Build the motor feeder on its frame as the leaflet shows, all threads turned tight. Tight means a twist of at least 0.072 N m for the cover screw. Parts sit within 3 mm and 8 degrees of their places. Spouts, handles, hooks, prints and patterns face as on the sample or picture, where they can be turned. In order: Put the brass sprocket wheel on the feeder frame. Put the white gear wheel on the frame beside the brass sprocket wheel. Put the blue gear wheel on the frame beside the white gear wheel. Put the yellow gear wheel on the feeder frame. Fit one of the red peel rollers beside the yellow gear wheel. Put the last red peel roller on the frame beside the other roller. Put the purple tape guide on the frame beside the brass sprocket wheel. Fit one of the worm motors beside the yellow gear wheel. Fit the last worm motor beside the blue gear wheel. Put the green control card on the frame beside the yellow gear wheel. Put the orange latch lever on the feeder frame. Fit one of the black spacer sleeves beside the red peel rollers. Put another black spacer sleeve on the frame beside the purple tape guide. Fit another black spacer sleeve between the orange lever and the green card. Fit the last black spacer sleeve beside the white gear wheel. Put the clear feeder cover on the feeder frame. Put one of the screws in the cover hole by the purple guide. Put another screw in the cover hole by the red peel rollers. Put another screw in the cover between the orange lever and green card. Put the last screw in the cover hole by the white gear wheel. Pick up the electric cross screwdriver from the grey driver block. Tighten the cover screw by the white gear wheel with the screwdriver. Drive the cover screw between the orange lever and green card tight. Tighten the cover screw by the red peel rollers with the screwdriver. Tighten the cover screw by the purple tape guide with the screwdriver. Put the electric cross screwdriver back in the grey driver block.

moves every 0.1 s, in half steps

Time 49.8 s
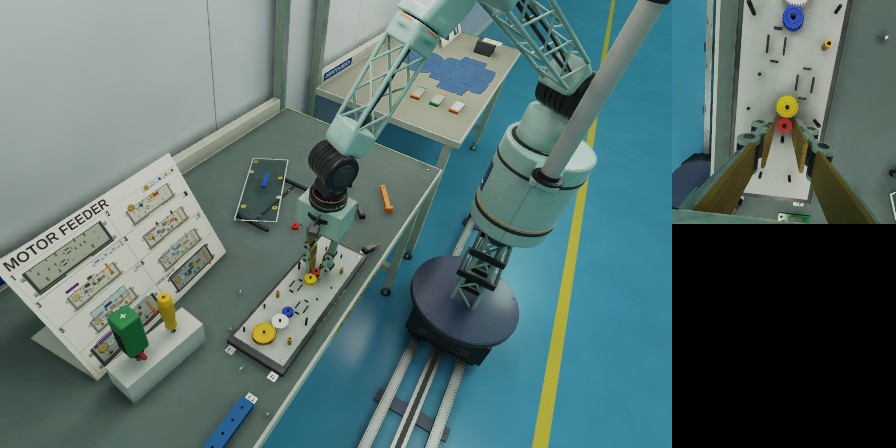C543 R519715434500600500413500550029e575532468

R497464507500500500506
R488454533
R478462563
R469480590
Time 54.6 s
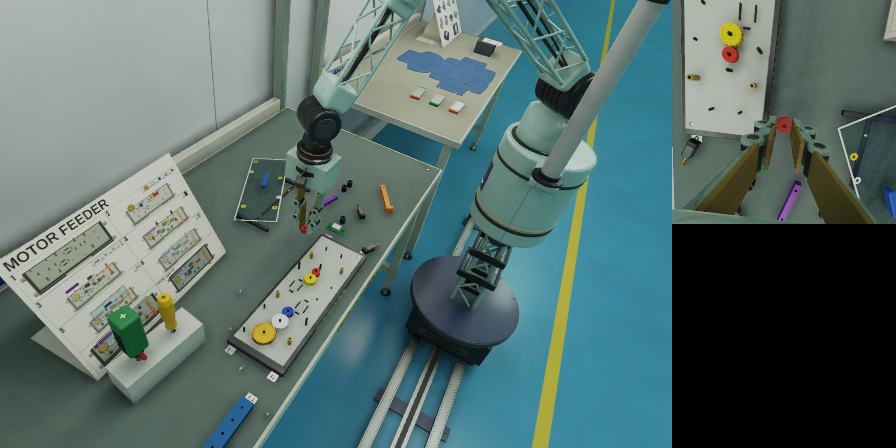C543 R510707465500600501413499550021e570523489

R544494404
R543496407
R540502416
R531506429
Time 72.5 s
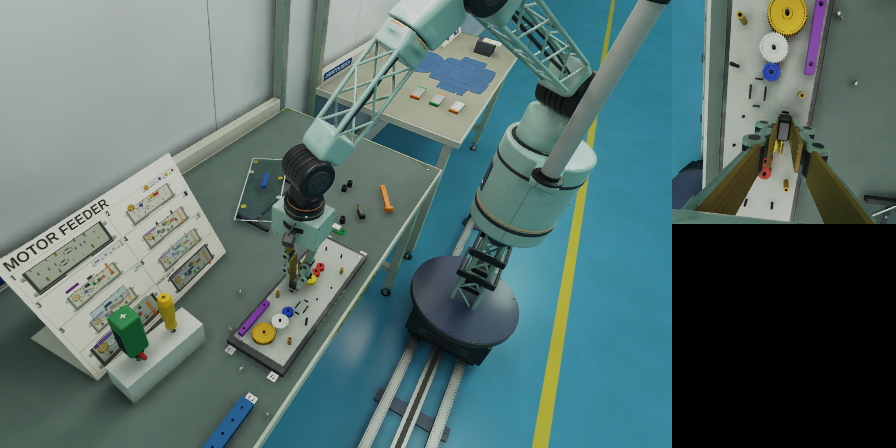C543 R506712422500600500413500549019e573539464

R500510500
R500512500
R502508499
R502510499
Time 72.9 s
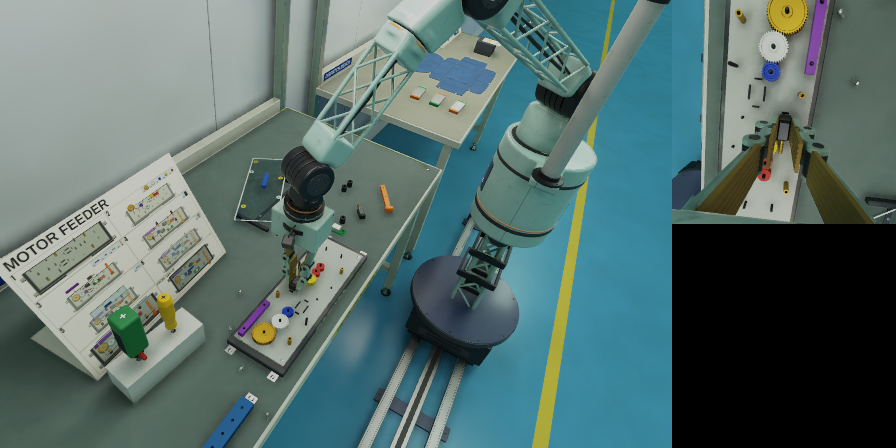C543 R506713422500600500413500549019e572540463

hold
hold
hold
R500502500500500500510
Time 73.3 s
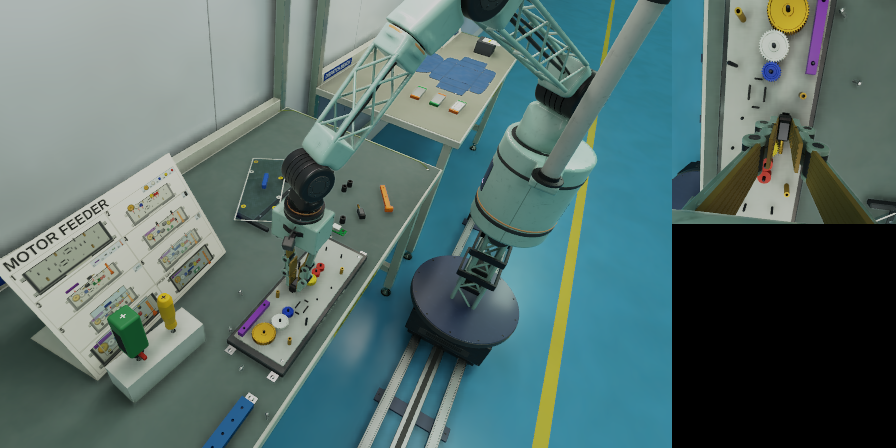C543 R506714421500600500413500549019e572541463

R500502500500500500507
hold
hold
hold
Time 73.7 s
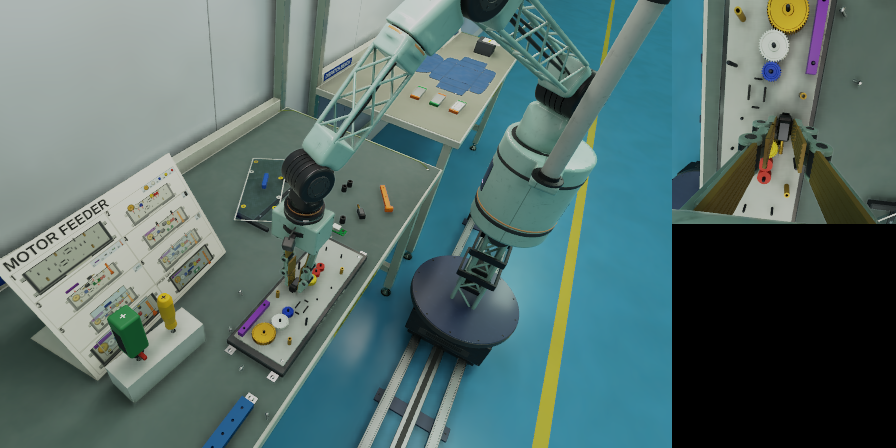C543 R506714421500600500413500549026e572541463

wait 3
R501480502
R503460505500502500506
R509452518500514500500
R516466530502526499500
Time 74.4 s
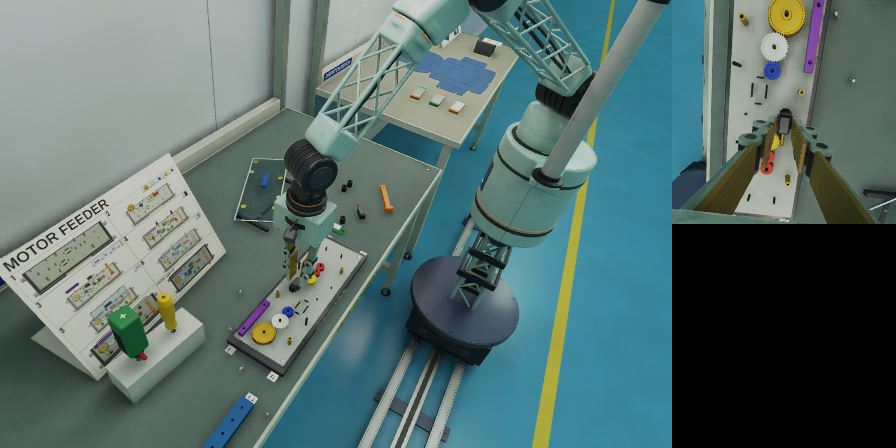C543 R506709422499600500414500551026e574536465

R524482542502534499500
R527492547500538500500
R528498549499540498500
R528502549501542497500
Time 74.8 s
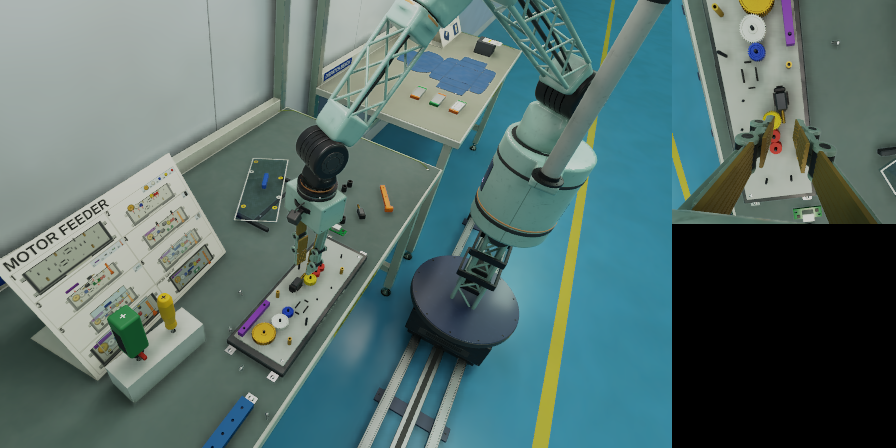C543 R512706432499600499432500573032e576529470

R530500548501542497500
R531498549502540499500
R529500550502540499500
R528500549502540499500
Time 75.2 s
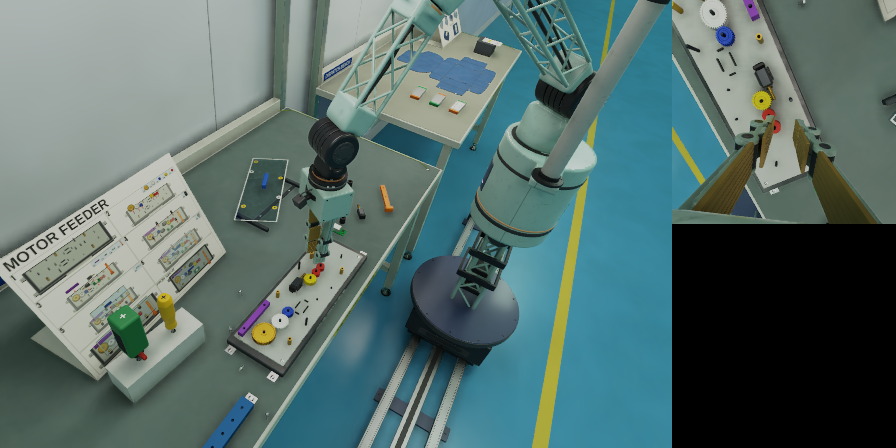C543 R518706442499600499456500590032e577524475

R528500549502540496500
R529500550502540496500
R529500550501542497500
R531500549502542499500
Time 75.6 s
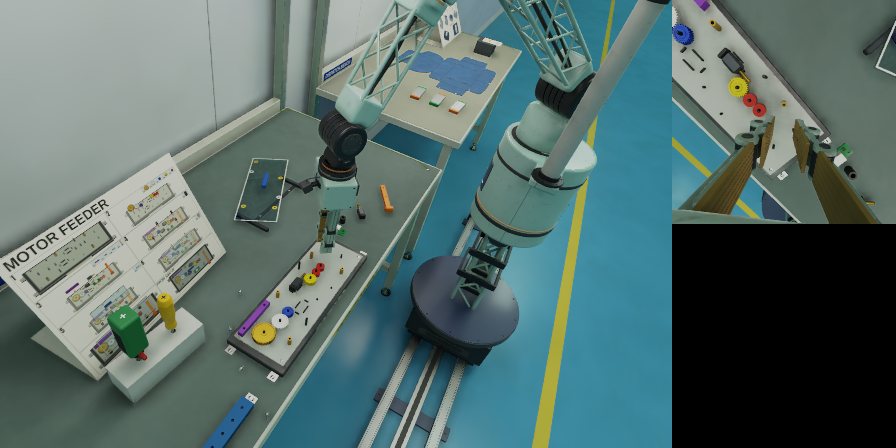C543 R524706452500600499484500599032e577520480

R530500548502540499500
R528500549502540499500
R529500550502540499500
R529498550501540497500
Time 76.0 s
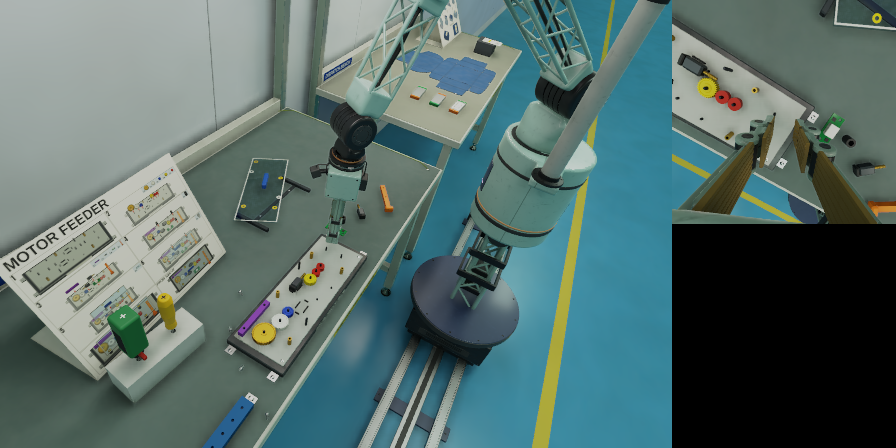C543 R530706462499600500514501599032e578516485

R530500548501540497500
R528500549502540499500
R528500549502540499500
R528500549502540499500
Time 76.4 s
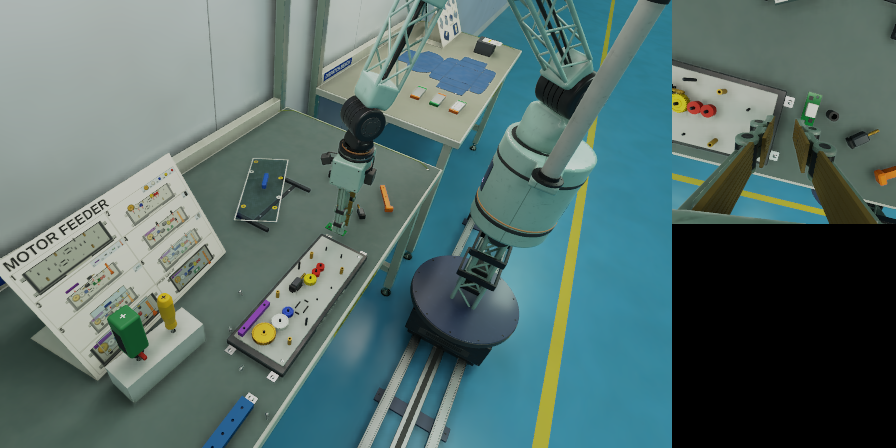C543 R536706472499600499541501591032e578512491

R529500550501542497500
R531500549501542497500
R528500549502540499500
R528500549503540498500
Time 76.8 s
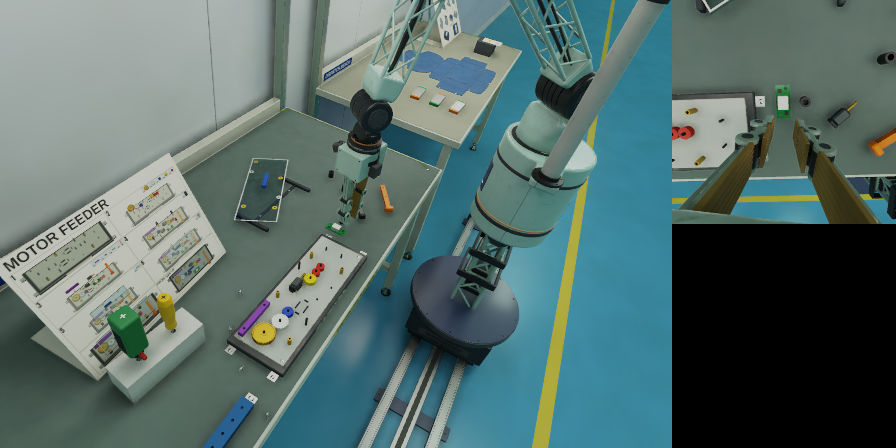C543 R541706481500600499564501577032e578510497

R528500549502540499500
R529500550502540499500
R531500549502540499500
R530500548501540497500
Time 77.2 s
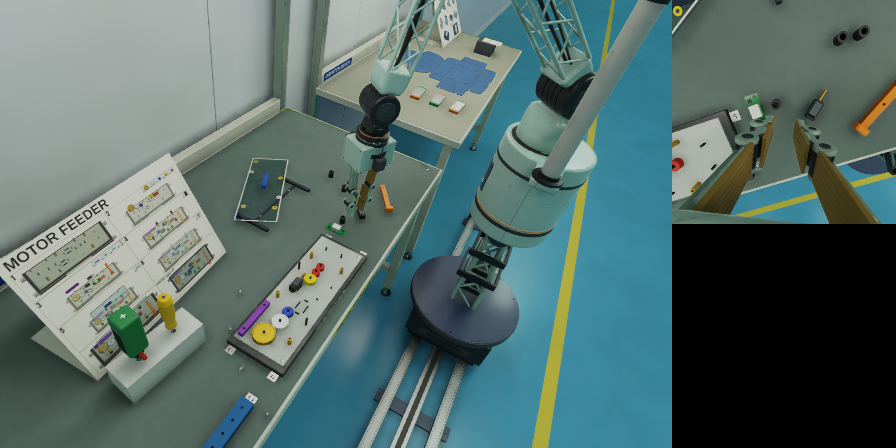C543 R548706492499600500585501552032e578507503

R527502547501540497500
R527506547502540499500
R523520540502534499500
R520534532502526499500
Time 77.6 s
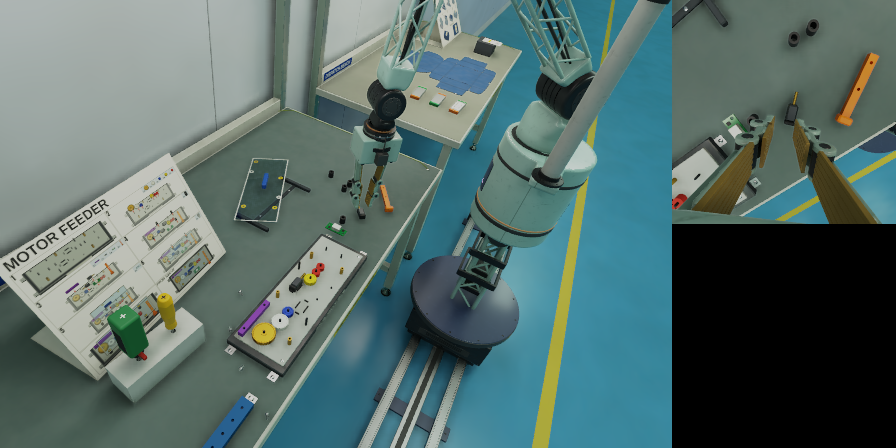C543 R553707502499600499596501527032e577507509

R512538519502514499500
R506532506
R502518499
hold
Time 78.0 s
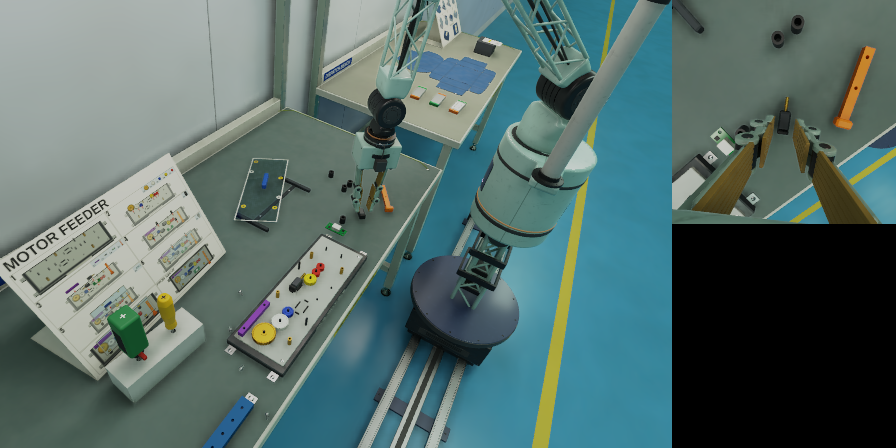C543 R555714504500600500598500521032e572513509

R500500500
hold
hold
hold
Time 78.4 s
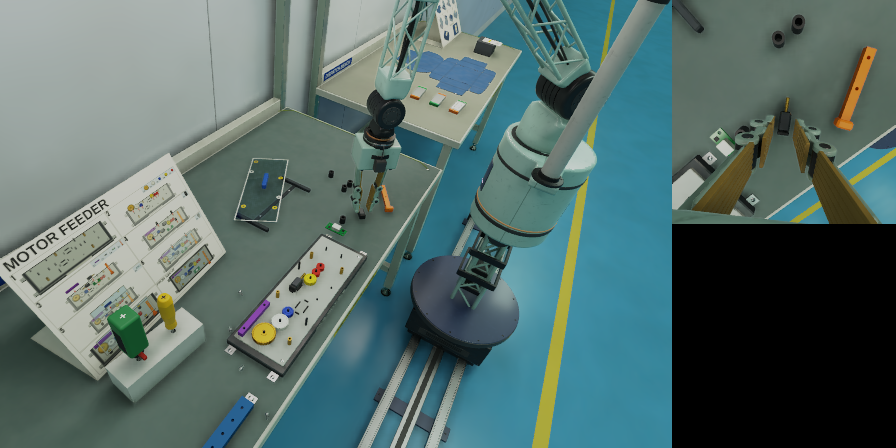C543 R555714504500600500598500521032e572513508

R501510502
R499522503
R499526503
R500522500
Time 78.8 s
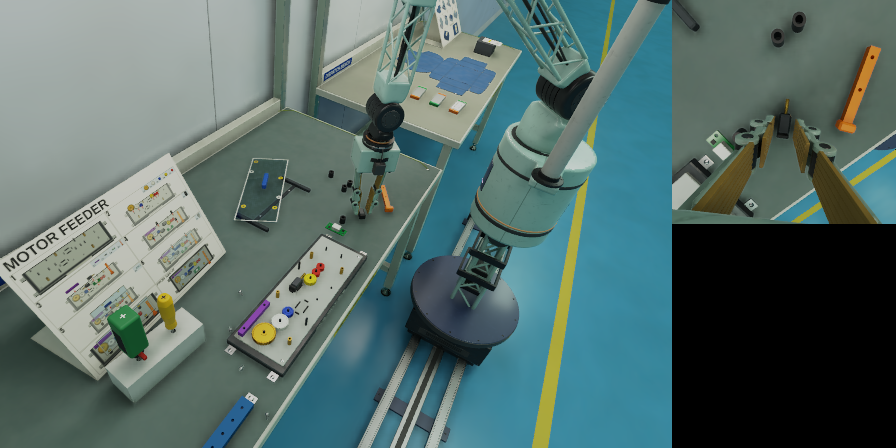C543 R555718504500600500598500521032e570516508

R500514500
R500508500
hold
hold
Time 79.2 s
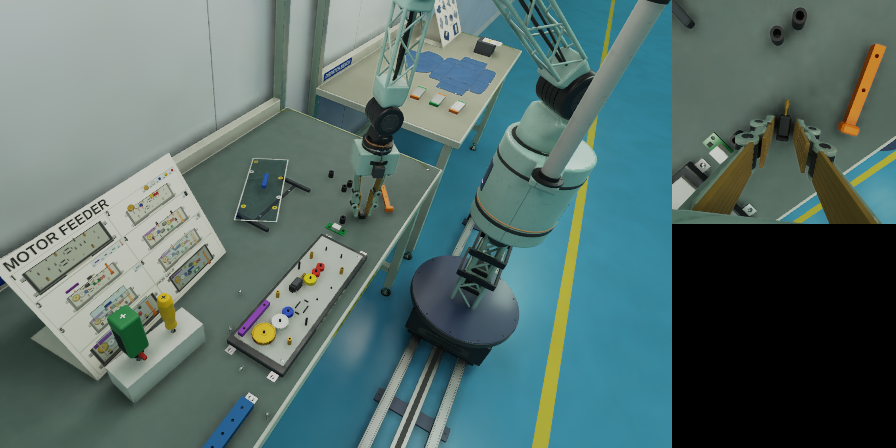C543 R555720504500600500598500521032e568518508

R500500500500500500483
hold
hold
hold
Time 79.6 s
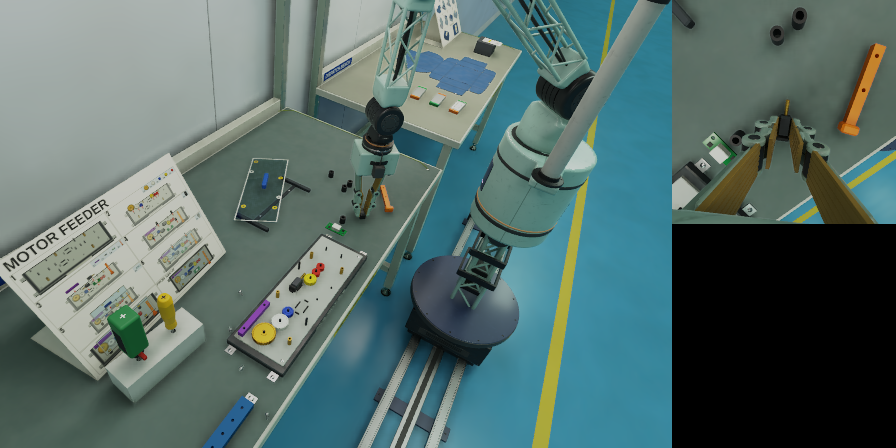C543 R555720504500600500598500521019e568518508

hold
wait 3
R498482497
R496464490
R492450479500490500500
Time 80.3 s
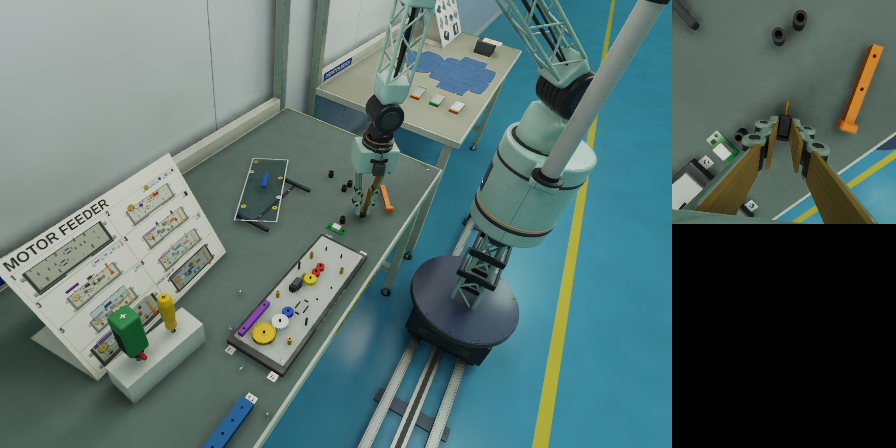C543 R554716504500600500598500521019e571515508

R484452467500480500500
R481464458501470497500
R479474452499464498500
R475486445500460500500
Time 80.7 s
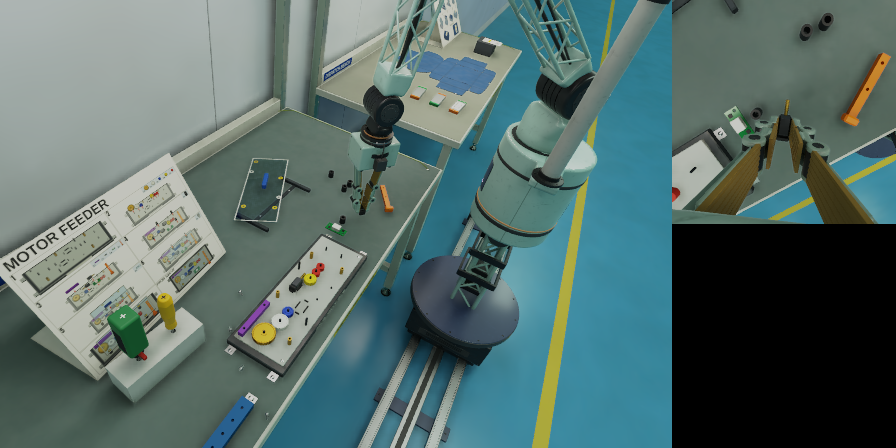C543 R551708496501600501592499540019e577509504

R474490439498460501500
R473494437498460501500
R474498439498462501500
R474498439498462501500
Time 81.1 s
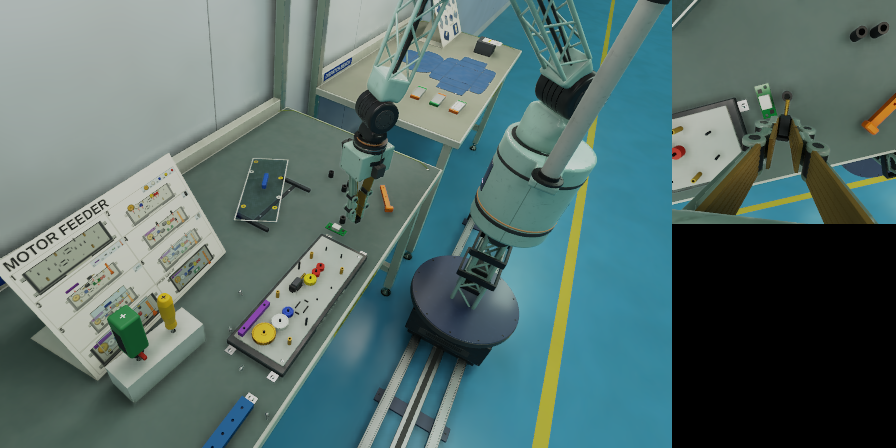C543 R545707483501600501577499564019e579510496

R474498439498460501500
R474498439498460501500
R472498440497460502500
R472498440497460502500
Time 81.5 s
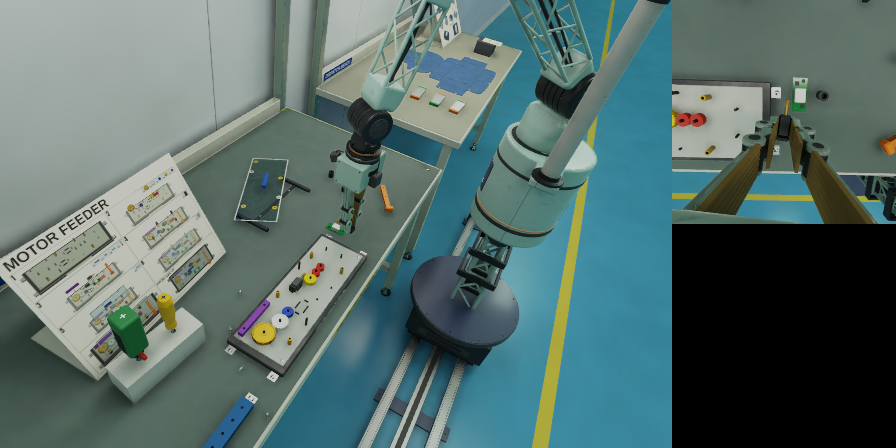C543 R540706471500600501555499583019e580512488

R474498439498462501500
R474498439498462501500
R474498439498460501500
R473498441498460501500
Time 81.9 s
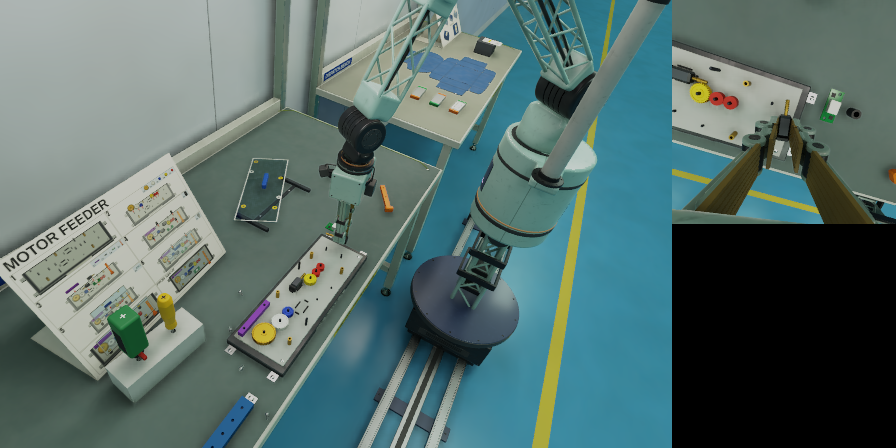C543 R534706458500600501530499595019e580516481

R474498439498462501500
R474498439498462501500
R474498439498460501500
R474498439497460502500
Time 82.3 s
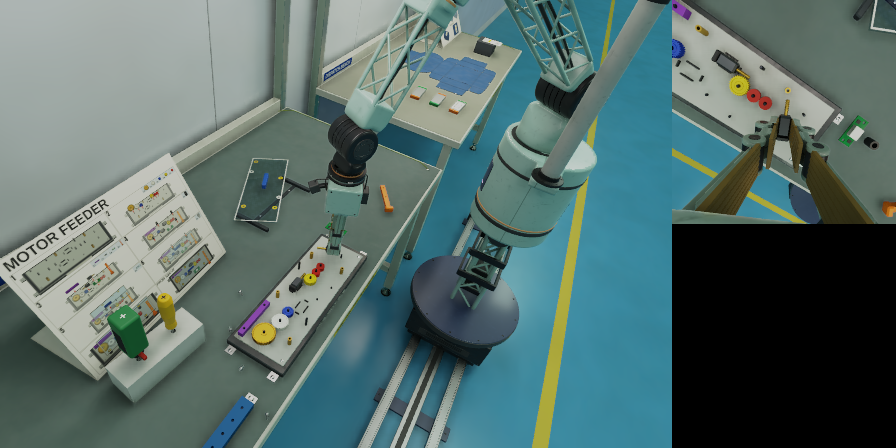C543 R529705446501600501502499600019e580519475

R472498440497460502500
R473496441498460501500
R474498439498460501500
R474500439498462501500
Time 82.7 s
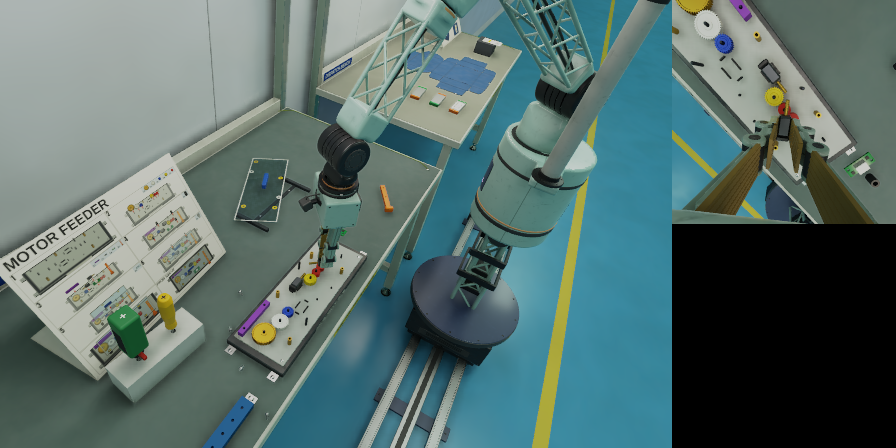C543 R523705433500600501473499596019e580524469

R474498439498462501500
R473496437498460501500
R472500435497460502500
R469504432497462502500
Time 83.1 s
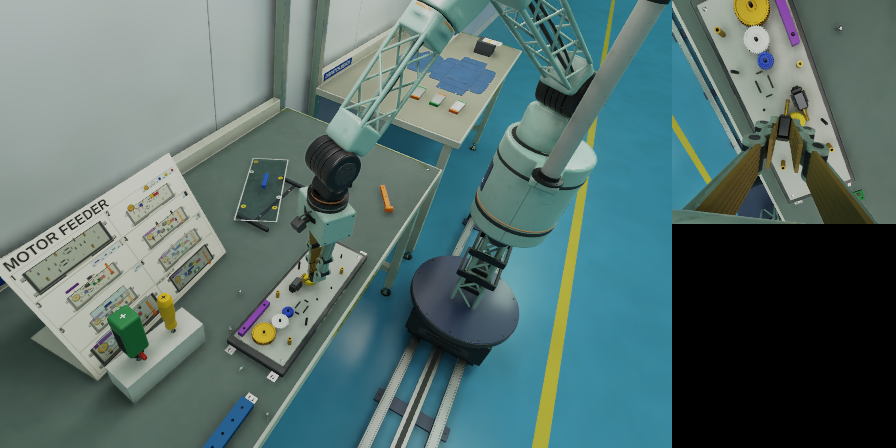C543 R517705421501600501447499585019e580530462

R469504432497462502500
R474510439498460501500
R478514453498460501500
R484520467497462502500
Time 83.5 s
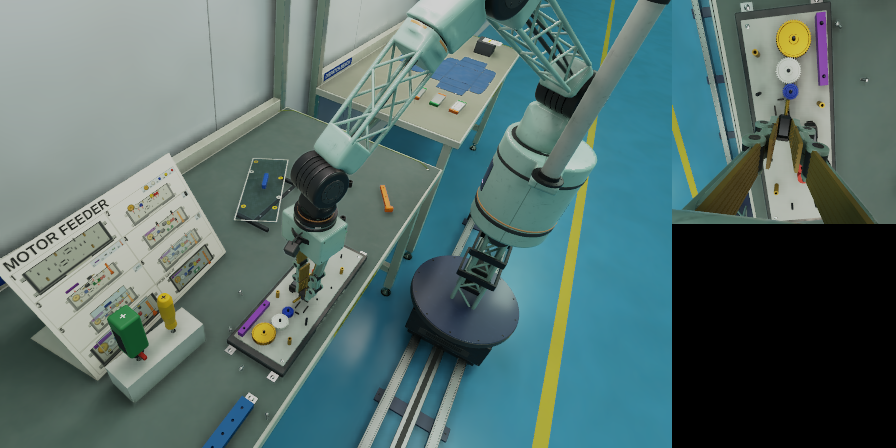C543 R512706408501600502425500567019e578538456

R491522478497466502500
R495520489497474502500
R500516496498482501500
R500510500
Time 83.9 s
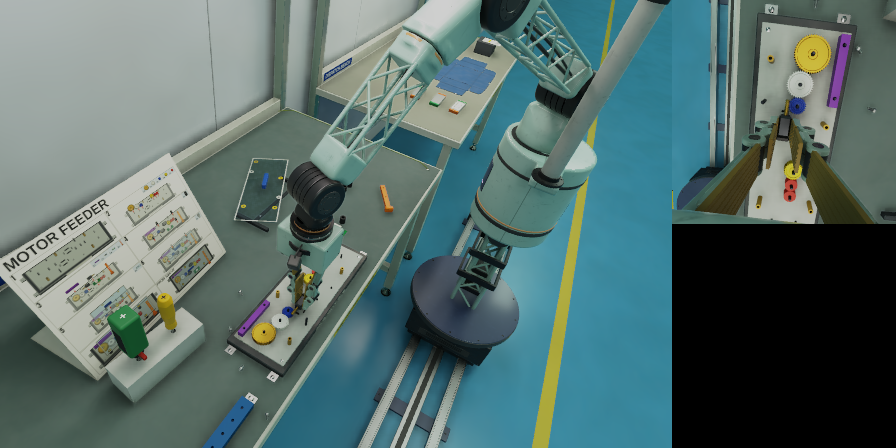C543 R510710405500600500414500550019e577542454

R500506500
R500504500
hold
hold
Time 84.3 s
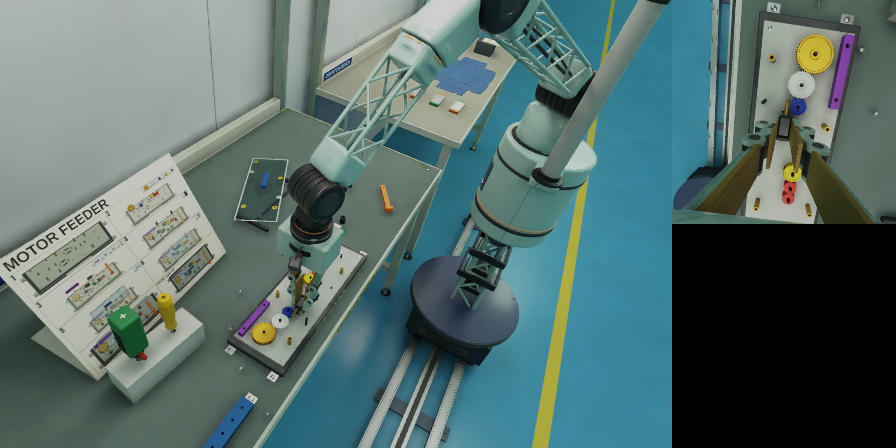C543 R510712405500600500413500550019e577543454

R500500500
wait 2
R500506500
R502510499
R502512499
R500508500
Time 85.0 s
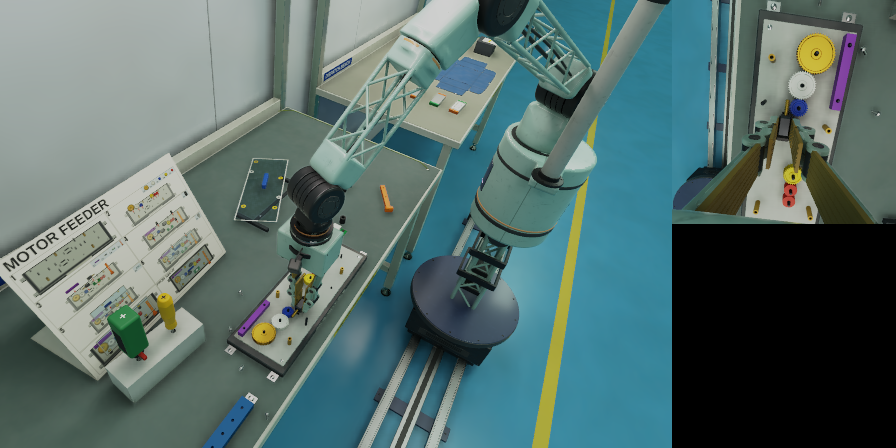C543 R510713405500600500413500550019e577544454

R500510500
hold
hold
R501504502
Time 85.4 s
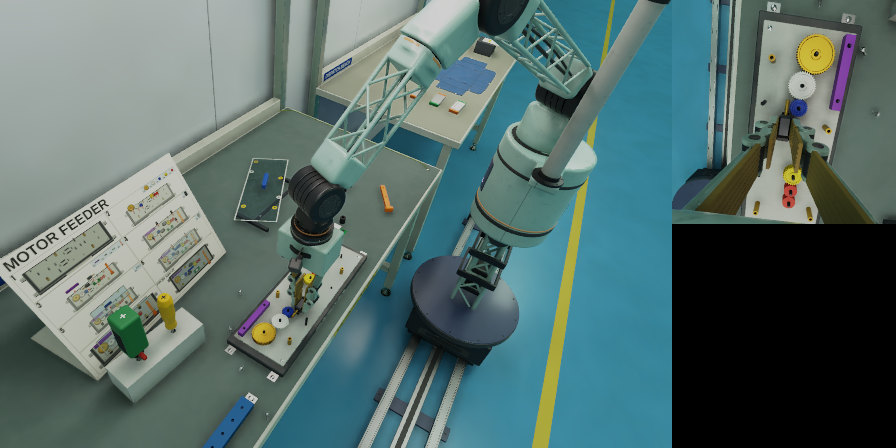C543 R510713405500600499413500550019e577543454

R501498502
hold
hold
R500502500
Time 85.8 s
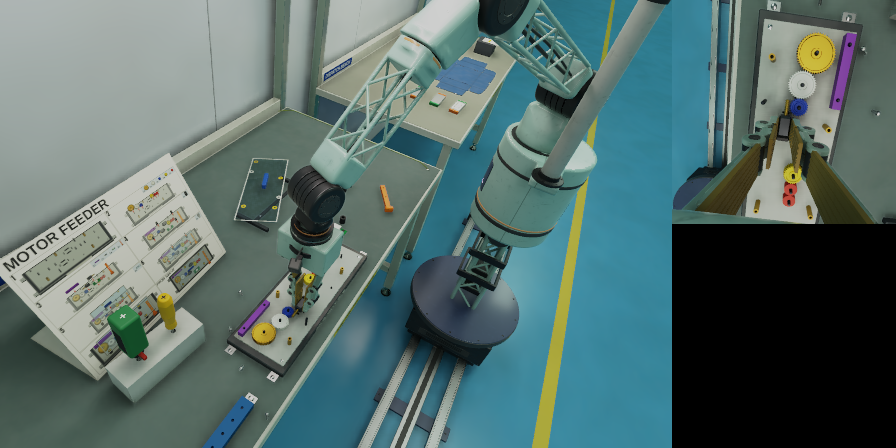C543 R510713405500600500413500550019e577543454

R500504500
R500508500
R500508500
R500506500
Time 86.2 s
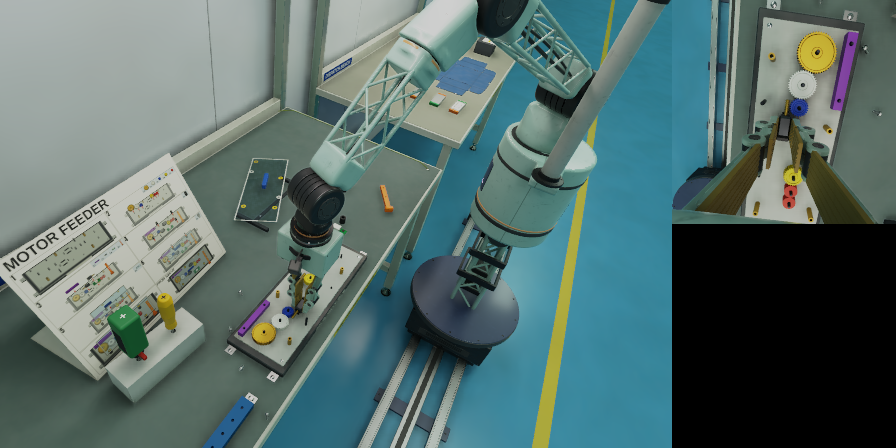C543 R510714405500600500413500550019e576544454

hold
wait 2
R500502500500500500510
R500502500500500500507
hold
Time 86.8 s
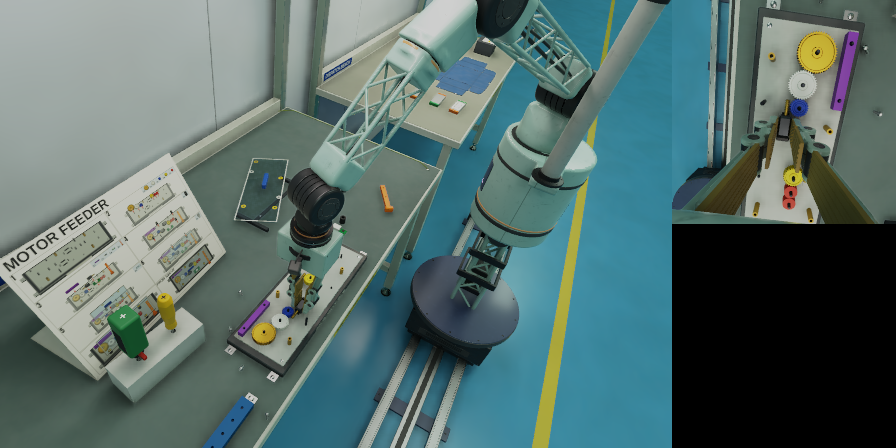C543 R510714405500600500413500550021e576545454

hold
hold
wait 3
R501480502
R502462511500500500512
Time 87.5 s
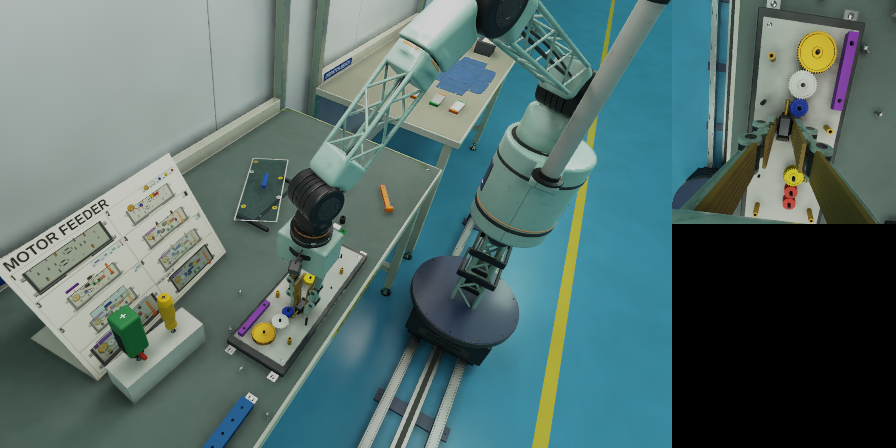C543 R511714405500600500413500550026e577544454

R510454543
R521466579
R530486606
R533496614
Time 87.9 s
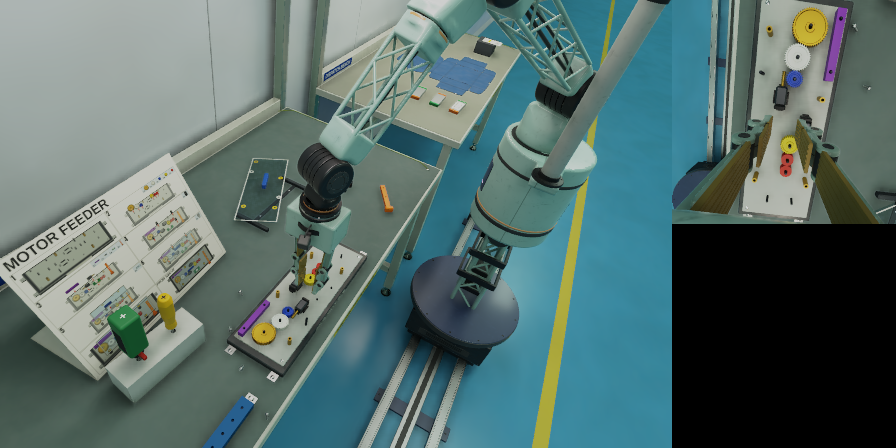C543 R514706419499600499413499550038e578532462

R533506614
R532504616
R532504616503498498500
R532506616
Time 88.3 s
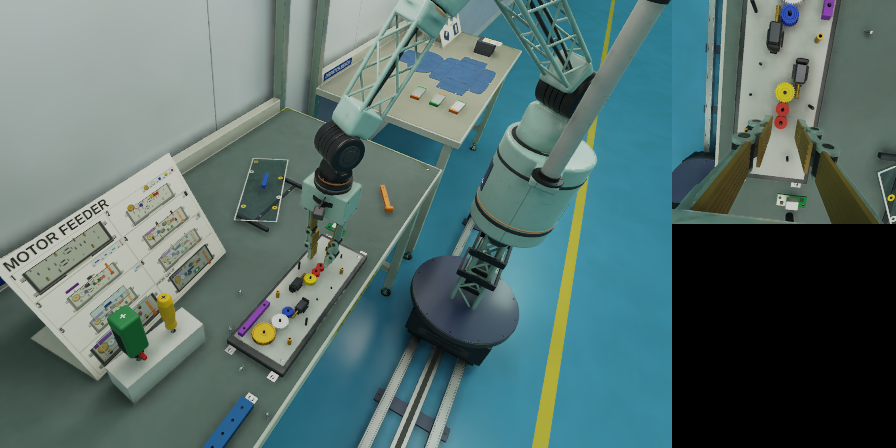C543 R521707442499600499413500549038e578523475

R534506615
R531506615
R531504615
R533506614
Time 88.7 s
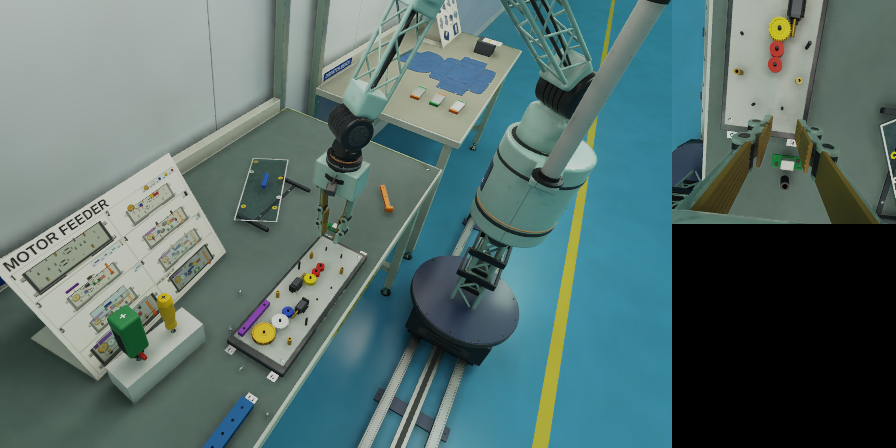C543 R527708463499600499413499549038e576517488

R530512606
R525518590
R514526557
R506528525
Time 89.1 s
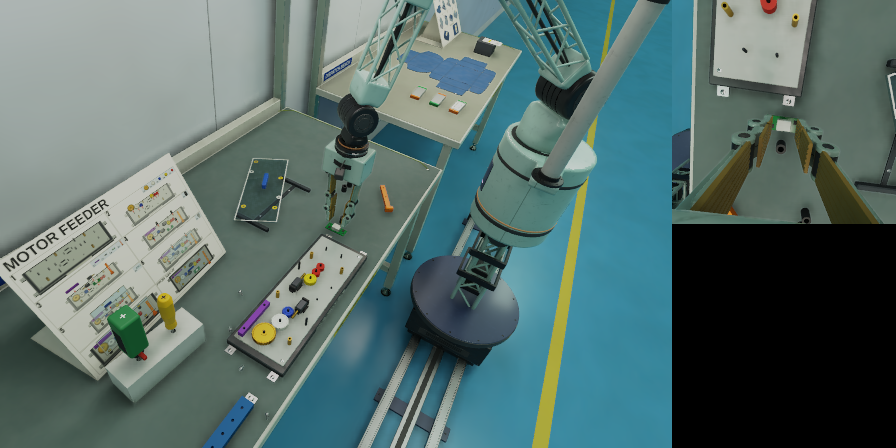C543 R533712484499600499413500549038e572516498

R503520505
R500510500
hold
hold
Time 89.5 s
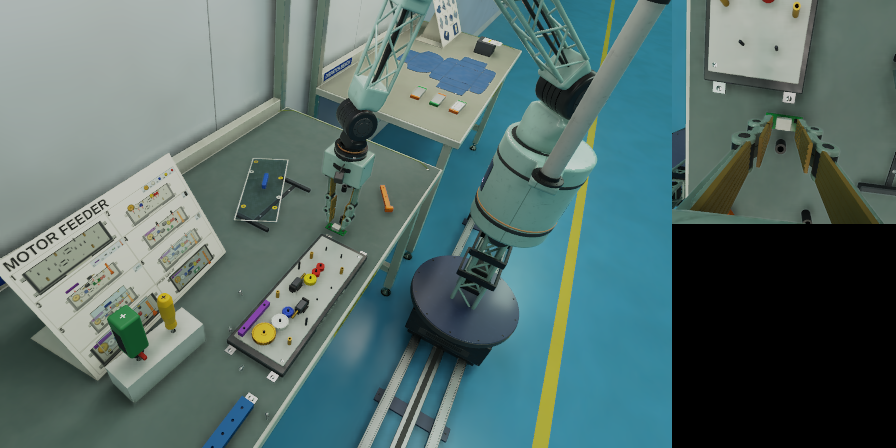C543 R534714485500600500413500549038e571518498

hold
hold
R500508500
R500516500
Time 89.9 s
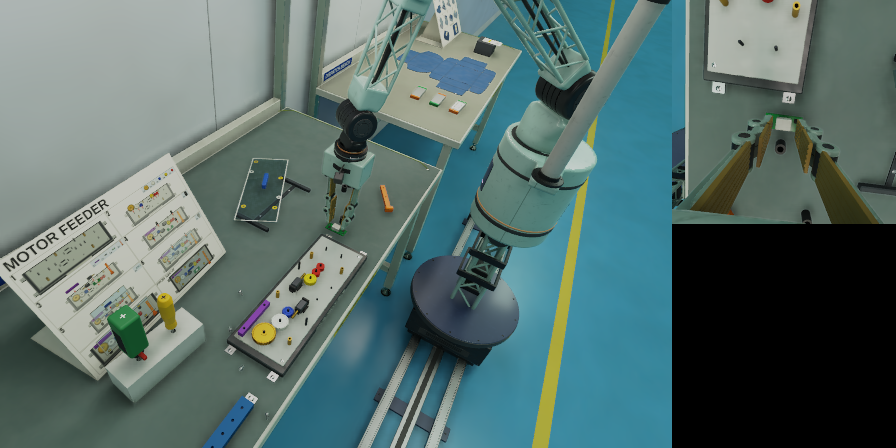C543 R534715485500600500413500549038e571519497

R500522500
R500518500
R500510500
R500506500
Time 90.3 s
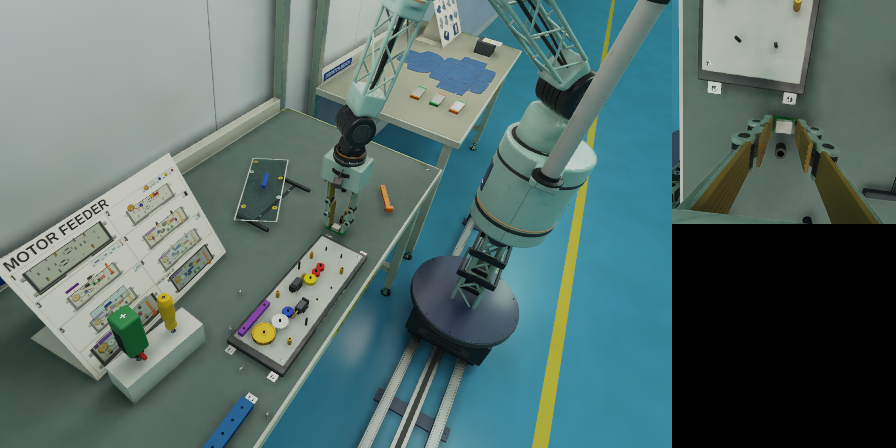C543 R534718485500600500413500549038e569522497

hold
hold
R500500500500500500483
hold
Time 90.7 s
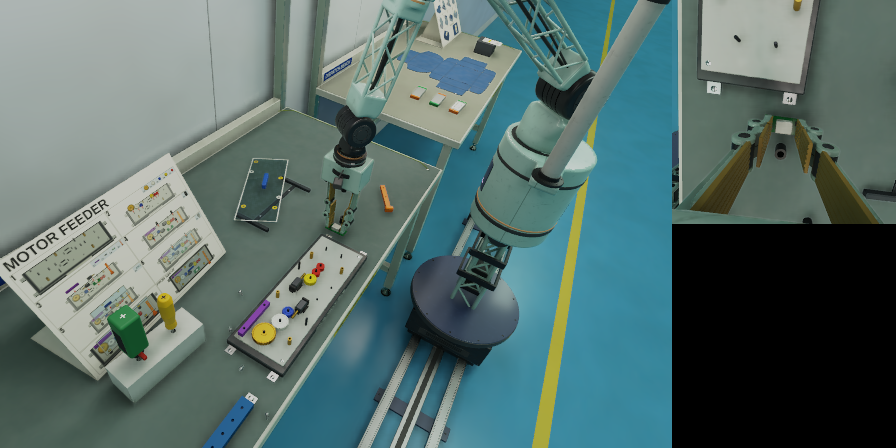C543 R534719485500600500413500549038e568522497

hold
hold
hold
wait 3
R498482497
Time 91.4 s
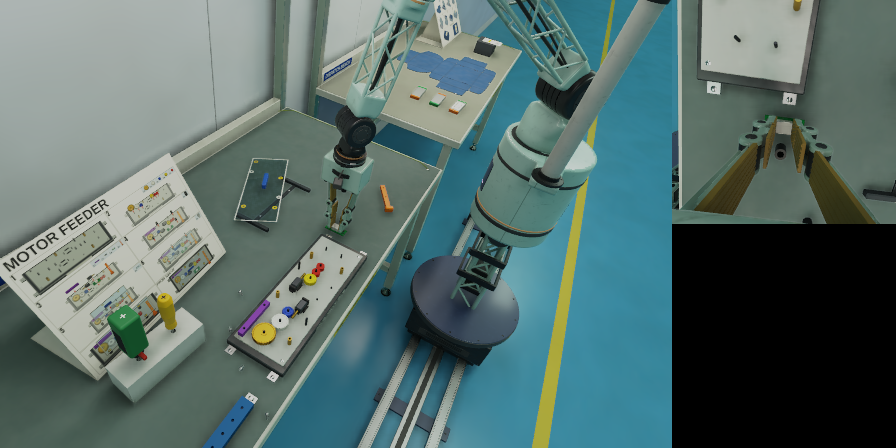C543 R534719485500600500413500549025e568522497

R499462491500498500500
R498448478500490500500
R496452463500480500500
R494464452501470497500
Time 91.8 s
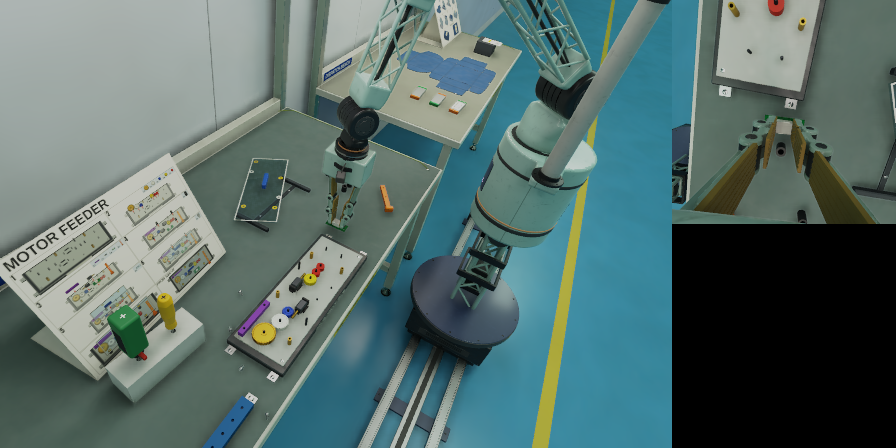C543 R533710481499600500410499543025e574516496

R492474446499464498500
R492486441500460500500
R492490434498460501500
R493494432498460501500
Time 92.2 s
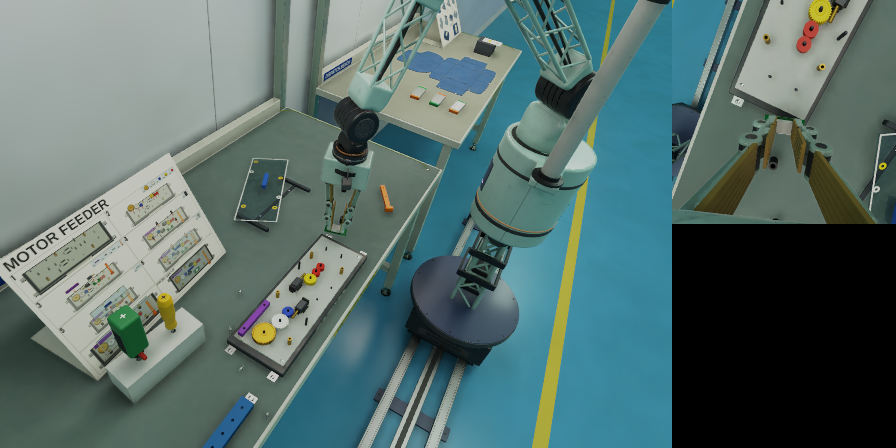C543 R532706469500600501401500517025e577515489

R490496431498460501500
R491498433497460499500
R491496433497460499500
R492496434498460501500
